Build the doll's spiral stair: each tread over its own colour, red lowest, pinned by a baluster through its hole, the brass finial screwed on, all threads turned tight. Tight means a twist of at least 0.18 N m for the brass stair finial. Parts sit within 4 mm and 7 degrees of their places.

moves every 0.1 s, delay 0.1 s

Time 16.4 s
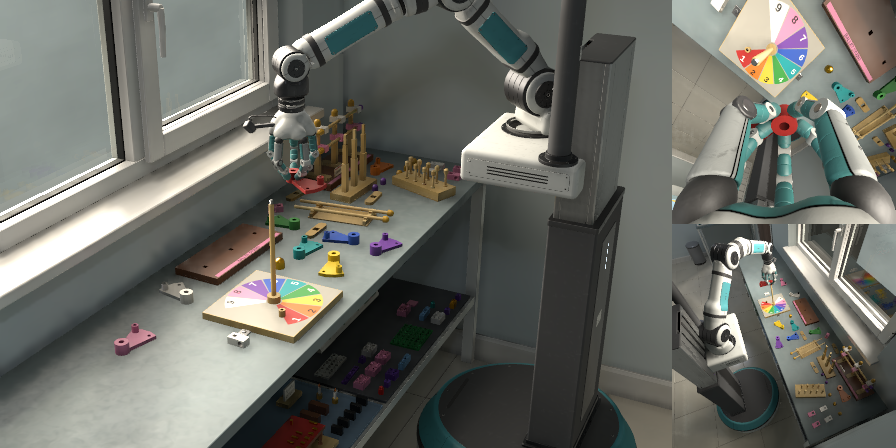C524 R471701767500600501565499576026t500480646i519494647m513518647r488517647l480494647e560608802

R484496477500509501500
R490499485500506501500
R495500491499503500500
R498500496
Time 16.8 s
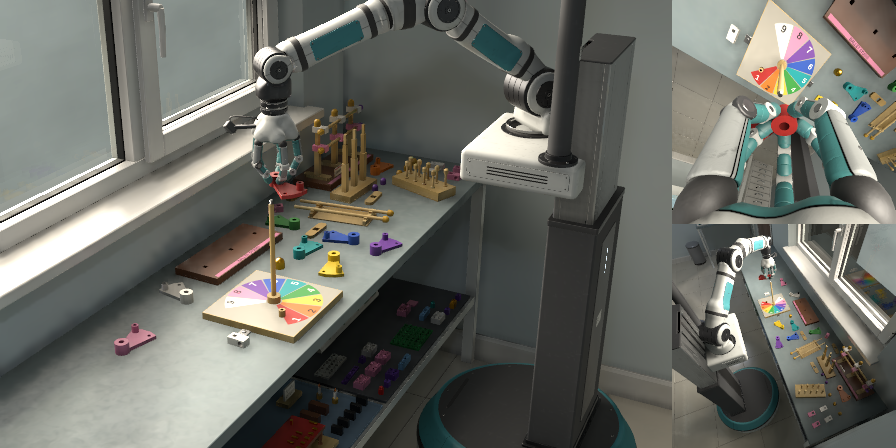C524 R464700758500600500574500568026t500480646i519494647m513518647r488517647l480494647e555615797

hold
R502499501500500501500
Rm490489492r508489493l510506495
hold
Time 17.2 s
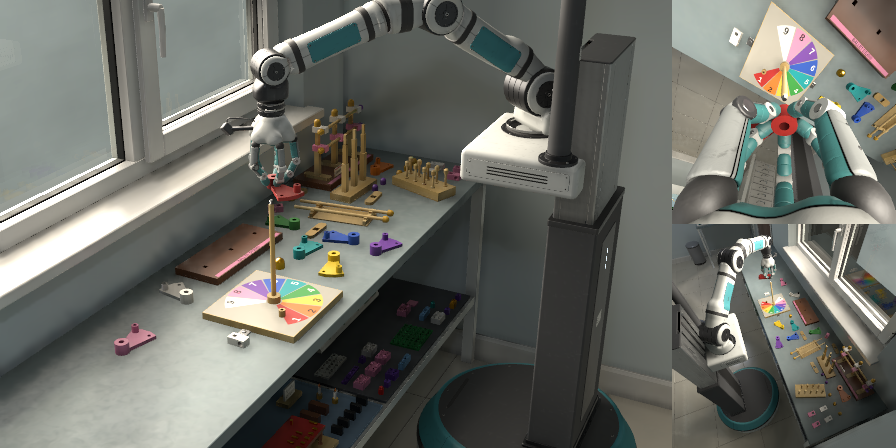C524 R463701757500600500574500567026t500480646i519494647m513518647r488517647l480494647e555615797

hold
hold
hold
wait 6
R499504501
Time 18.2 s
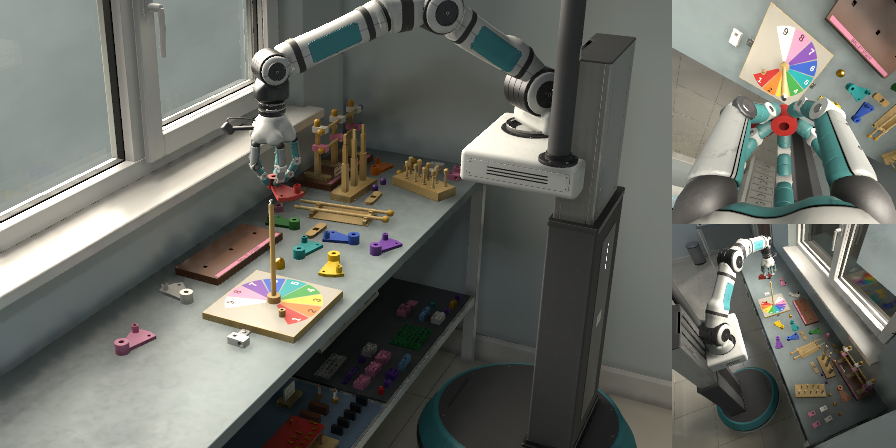C524 R463701757500600500574500567026t500480646i519494647m512518647r488517647l480494647e555615797

R497510500499499499500
R497515500
R498515500
R500512501
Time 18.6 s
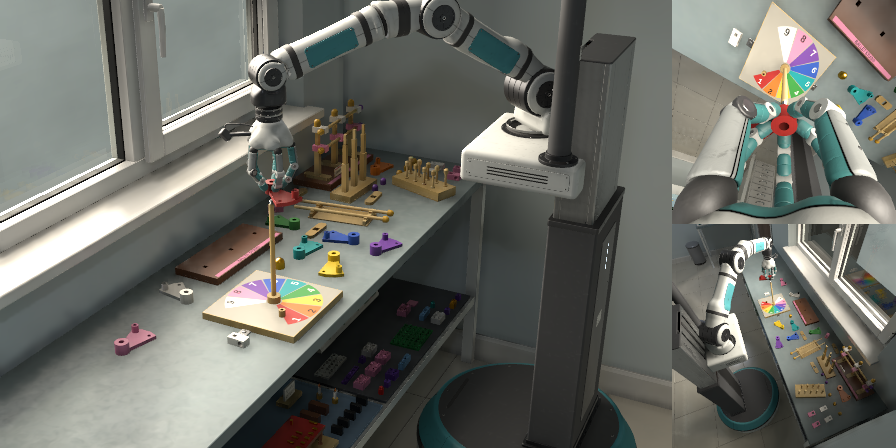C524 R462706757501600499574500568026t500480646i519494647m512518647r488517647l480494647e552618797

R502509501
R502509501
R502509500
R501510500
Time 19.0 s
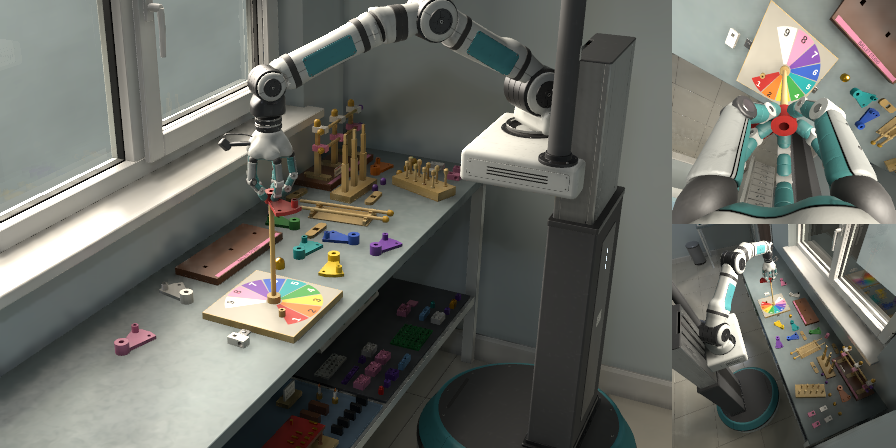C524 R462711757501600499574500568026t500480646i519494647m512518647r488517647l480494647e551620796

R502511500
R502510501
R502507501
R502503501
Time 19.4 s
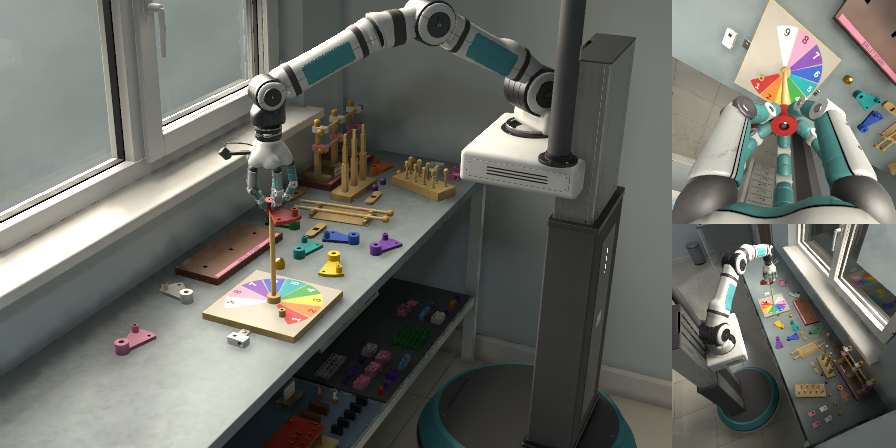C524 R462715757501600499573500568026t500480646i519494647m512518647r488517647l480494647e551621796

hold
hold
Rt500497499i493502497m501502500r505493496l498499500
hold
Rt500497500m501502500l498500500
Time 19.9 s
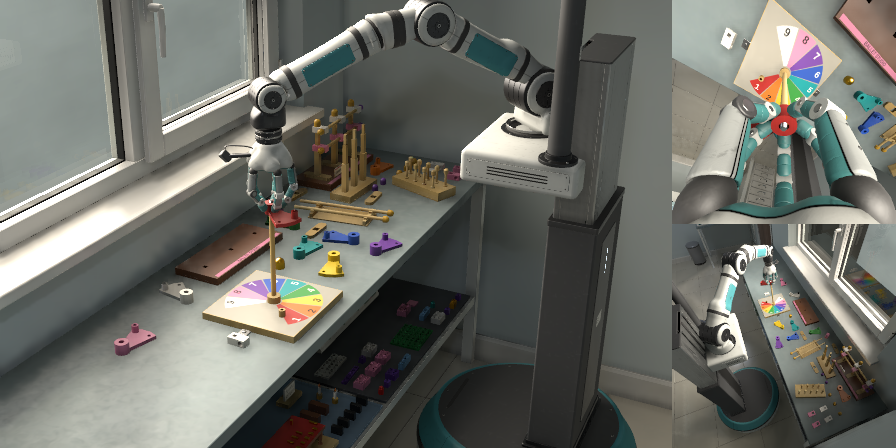C524 R462716757501600499574500568028t500478646i519493647m513519647r487516647l479493647e551621796

Rt500496500m501502500l497501500
Rm502502500l497501500
Rt500496500i495503498r505496498l497501500
hold
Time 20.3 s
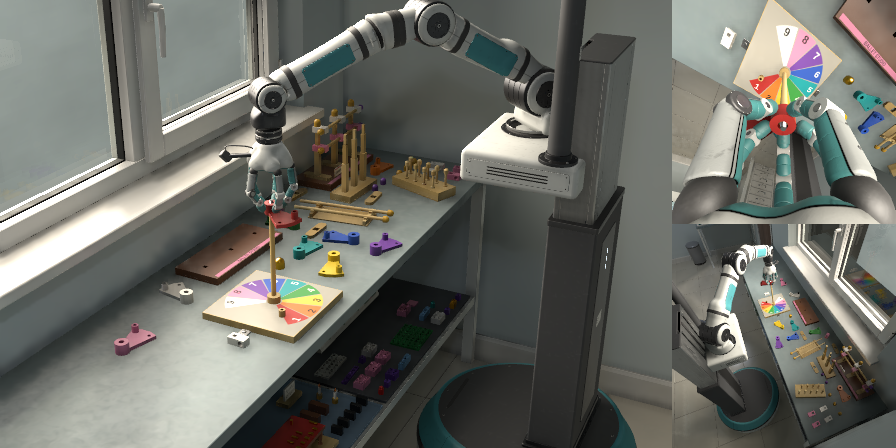C524 R462716757501600499574500568032t500473646i519493647m514521647r487516647l475493647e551621796

hold
hold
R501503501497500501500
R501506501494499501500
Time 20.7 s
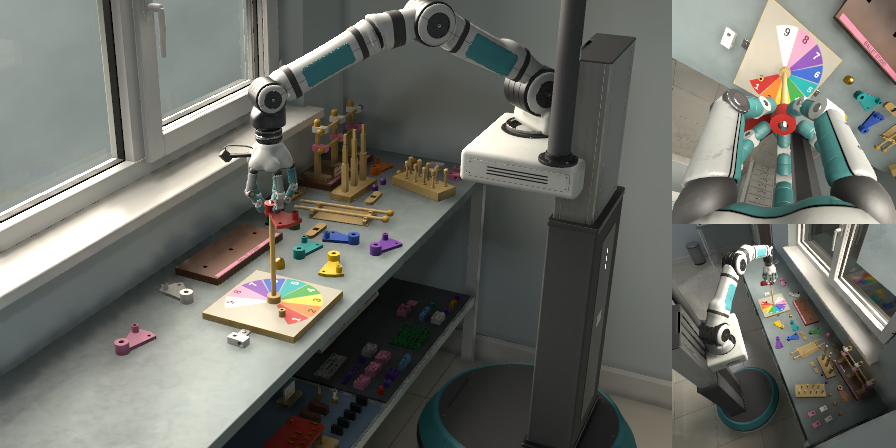C524 R462717757501600499573500568034t500471646i520493647m515521647r488517647l474494647e551621796

R502508502490499502500
R502510503487499503500
R502511503484499503500
R502512503483499503500
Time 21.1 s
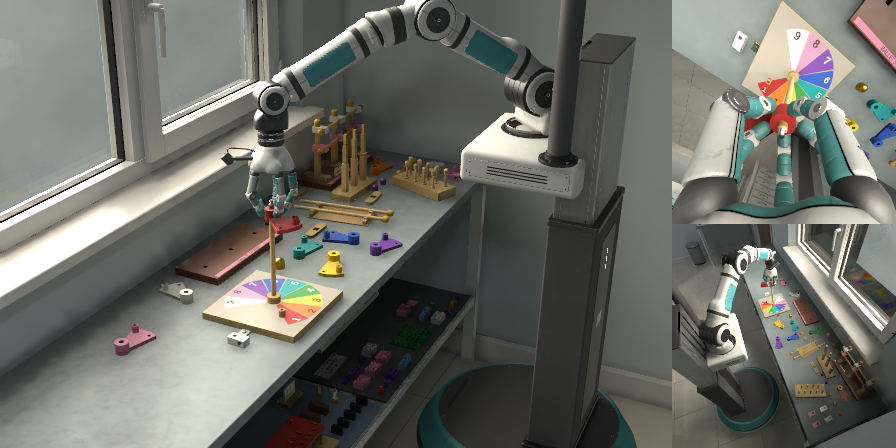C524 R462721757498598483572514568034t500471646i520493647m515521647r488517647l474494647e551618801

R502513503482499503500
R502513503482500503500
R502513503483500503500
R502515503484500503500
